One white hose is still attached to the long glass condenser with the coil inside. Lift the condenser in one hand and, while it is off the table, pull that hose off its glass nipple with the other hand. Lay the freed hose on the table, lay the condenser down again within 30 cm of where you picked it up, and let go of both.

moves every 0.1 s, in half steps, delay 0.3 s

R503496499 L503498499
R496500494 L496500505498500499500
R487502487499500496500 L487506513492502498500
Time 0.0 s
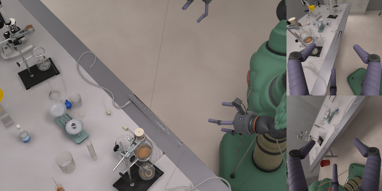C555 R517849604429548449461533586102e610749618 L537847462423542548537468587102e613745463

R466510474497500491500 L469516532483504493500
R446516459496500486496 L447526552474508489500
R427522445495500482500 L430534568467510485500
R417524437494500479500 L421540575461512483500
R412526434494502479492 L418542578457512482496
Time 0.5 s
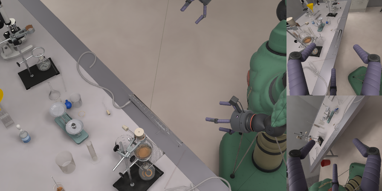C555 R514850602430550449462535586100e608750618 L533849465425546547538472588102e614745464

R411526431492502479500 L417544582455512483500
R409530431493502477492 L413546585455512483500
R409532431493502477500 L413550585455514483500
R409536431495502477492 L413554585456514481495
R409540431494502479500 L413558585456514481500
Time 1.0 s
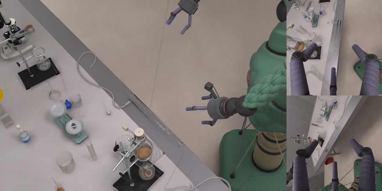C555 R497856590438557446468544584088e593754619 L517858480435566537543491590098e612749459

R411542431494500479492 L413560585457512484500
R412546434492500479500 L414564584457512484500
R414548434492502479492 L415566582457512484495
R413552436492502479500 L415570580459512485500
R415556437494502479493 L418574578459512485500
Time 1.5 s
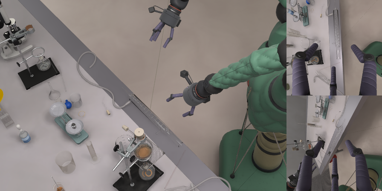C555 R480863578447564444475551582069e574761616 L501869495446581522551510586093e590755459

R417558437494502479500 L420578577461512485500
R420560436494502481492 L420580577461512485496
R419560438494502481500 L421580575461512485500
R421560439494500481494 L421578575461512485500
R422558441494500481500 L424576572461512485500
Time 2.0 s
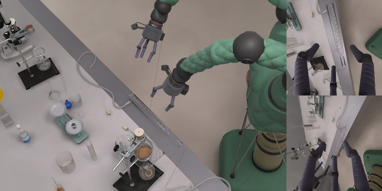C555 R463874565457568441484558580054e554773609 L484883510457590502559527576088e559764474

R433552447495500484500 L433568564466510487500
R448538458496502486500 L450552549474508489500
R469524473 L469534532483506494497
R486510485 L484516516
hold
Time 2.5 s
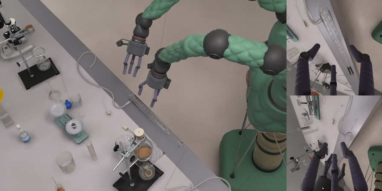C555 R445887552467571438492564577041e539792600 L467900526467592479569539561084e538782496

hold
R501498498
hold
hold
hold
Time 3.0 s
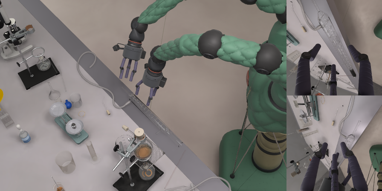C555 R442889550468571438495564576041e535798596 L464903529468591474571541557081e534789503

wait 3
R505494497 L503494499
R505492497
hold
hold
L503496499
hold
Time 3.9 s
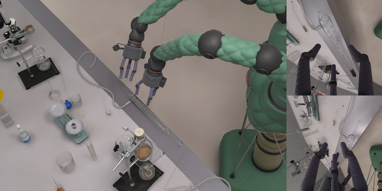C555 R442889550468571438495564576041e535798596 L464903529468591474571541558081e534789503

hold
L501506496
L498518493
L491540489
L486554485
L483560482
L483558482
L484548484
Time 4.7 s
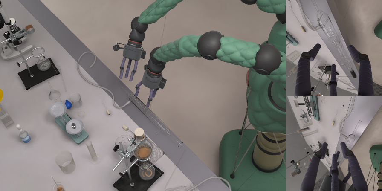C555 R442889550468571438495564576041e536798596 L464905528468591474571541557081e534791502

L489538488
L492524491
L496516494
hold
L501502498
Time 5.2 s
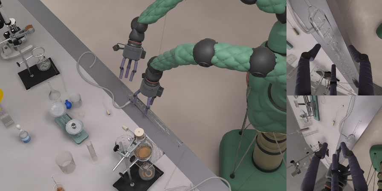C555 R442889550468571438495564576041e536798596 L460917525469591474571541558081e530800502

hold
L503498499500498500460
L503496499500498500460
L503496499500500500460
hold
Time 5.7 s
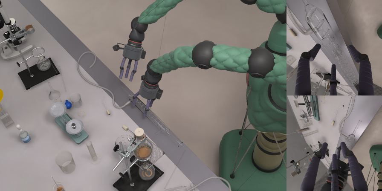C555 R442889550468571438495564576041e536798596 L459919525468591474571541558081e529802502

L503496499500500500460
L503498499500500500460
L503498499500500500460
L503498499500500500490
L503498499500500500490
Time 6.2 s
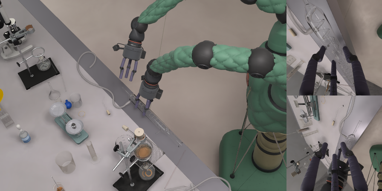C555 R442889550468571438495564576041e536798596 L459919524469591474571541558053e529802502

L503498499500500500490
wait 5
L503488499499500502500
L503478499499502504500
L501458496494508511500
L502440492489512515500
L506434487484518522500
L510438482481520525500
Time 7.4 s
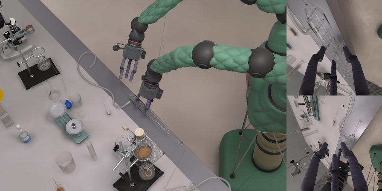C555 R442889550468571438495564576041e536798596 L459919524468591474571541557052e529801502

L513444479481522527500
L512450481481520527500
L511458485484518522500
L508468490488512517500
L504480493492508510500
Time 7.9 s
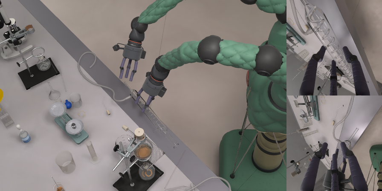C555 R442889550468571438495564576041e536798596 L460908522452583471570556545052e535793500

L503488497
hold
hold
hold
R506502489500500500496
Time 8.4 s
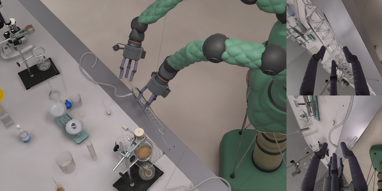C555 R442889550468571438495564576041e536798596 L461903520441575469566567534052e538790499

R509510478500500500494
R514522456
R517532440
R513538435499500502500
R508538437
R500534449
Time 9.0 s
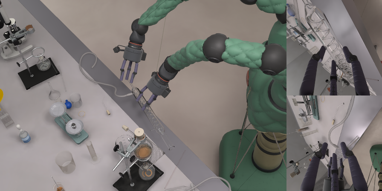C555 R443890548469571437495564576041e535798595 L461902520441574469566567534052e538790499

R495528463
R495520475
R496512486
R498506493
hold
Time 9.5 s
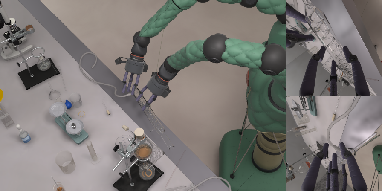C555 R444898536468571437495565576035e533803589 L461902520441574469566567534052e538790499

hold
R503496499500500500465
hold
hold
hold
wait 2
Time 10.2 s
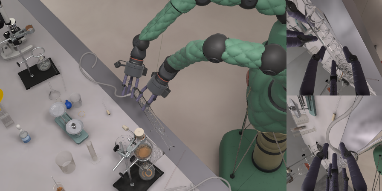C555 R443900534468571437495565576035e532805588 L461903520441574469566567534052e538790499

hold
hold
hold
hold
R501498498 L502494501
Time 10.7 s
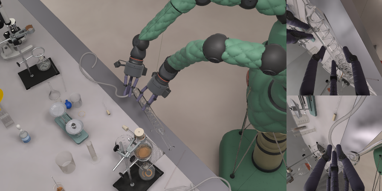C555 R443900534468571437494565576014e532805587 L461903520441575470567566533052e538790499

R497494497 L504494501
R492490493 L506496502
R488488492 L510496503
R483486488 L513500504
R476484488 L518502508
R473482487 L520502511
R471482486 L524504512
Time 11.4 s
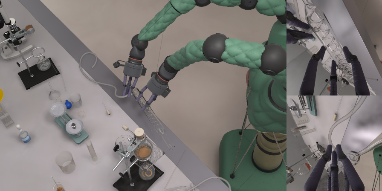C555 R442900533469571437494565576014e532806587 L461902520441574468566567534052e538790499

R477484488 L522504509
R486490491 L511498504
R491492495
hold
hold
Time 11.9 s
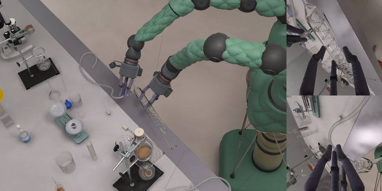C555 R438898531469571437495565576014e531808584 L464903521440574469566567534052e539790500

hold
hold
R501506503503498503500 L501502496501498496500
R498516506509496505500 L499510491505494491500
R492536512518494510500 L496522486509490484500
R486552518523492514500 L494530481513486479500
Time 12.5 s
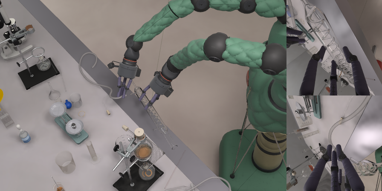C555 R436897530468571437495565576014e530809583 L464903521441574469566567534052e539790500

R482566524530490516500 L494536479516486476500
R481570525532488519500 L494534479516486478500
R484568522530490516500 L495528482513488479500
R490564518525492514500 L499522485512490483500
R494554511520494511500 L499514489508492488500
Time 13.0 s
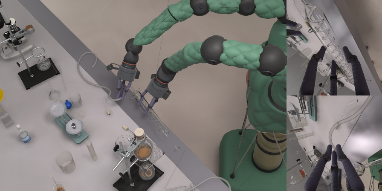C555 R434905533467576444487555582014e529814581 L463908519451582471570557543052e536792498

R500542506514496509500 L501508492505496491500
R501528503 L501502496
R504516501505498504510
R504508501504498501504
hold
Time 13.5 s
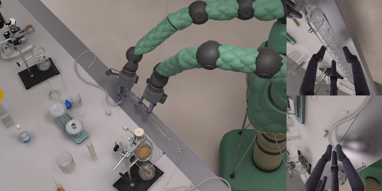C555 R431917536463581454478540589014e528823578 L462914516462589474573546551052e532794495

R502498501500500500500
hold
hold
R504494501500500500512
R504492501
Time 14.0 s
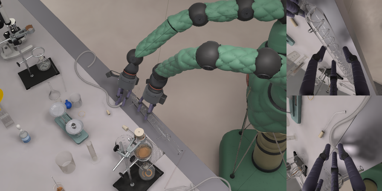C555 R431920536462582456476537590022e528825578 L462914515463589475573545552052e532794495

R504490501
R504488501
R504488499
hold
hold
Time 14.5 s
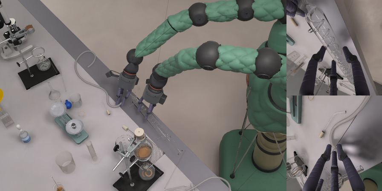C555 R431920536462582456477537590018e528825578 L462914515463589475573545552052e532794495

hold
R502496501
hold
hold
hold
hold
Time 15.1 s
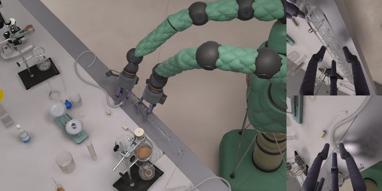C555 R431919536462582456477537590030e528824578 L462914515463589475573545552052e532794495

hold
R504496501
hold
R506496502
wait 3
R504484506 L499498502501498498500
R505466512 L497500503501496496500
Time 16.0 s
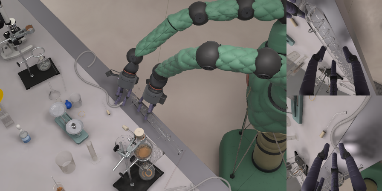C555 R431919536462582456477537590030e528823578 L462914515463589475573545552052e532794495

R505436525 L489506507505494491500
R507412536499500502514 L484508510508492488500
R509394551 L484512512509492486500
R507388561500500500528 L484514512508494488500
R506388567 L488514511505496491500
R506394567501500498536 L493512508
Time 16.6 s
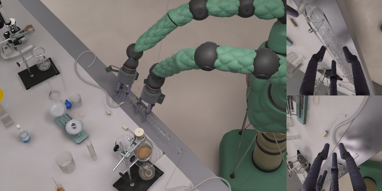C555 R432912539462581456477537590030e529816581 L460915516467591476573541555052e530796495

R505412556 L498508506
R504434541
R505460525 L502500501
hold
hold
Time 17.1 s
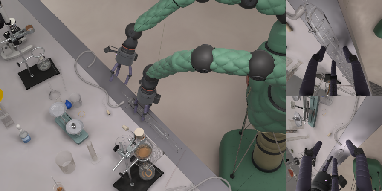C555 R432891551461581456477537590071e533800589 L458919518473594478574534558052e527800496

hold
hold
L503498499500500500525
hold
hold
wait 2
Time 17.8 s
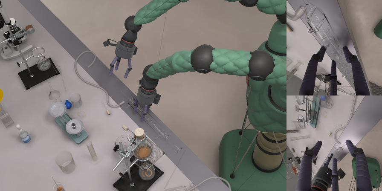C555 R432887555462582457477537590071e534798591 L458919518473594479574534558052e527801496

hold
L504494501500500500503
L506486502499500502500
L511470506499500504500
L517446512496500507503
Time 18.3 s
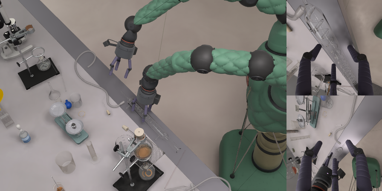C555 R432887555462582457477537590071e534798591 L458919518473594479574534558077e527801496

L522422518492500510505
L527408519486500517500
L531404523480500523500
L529408522476500528500
L527418521476500528500
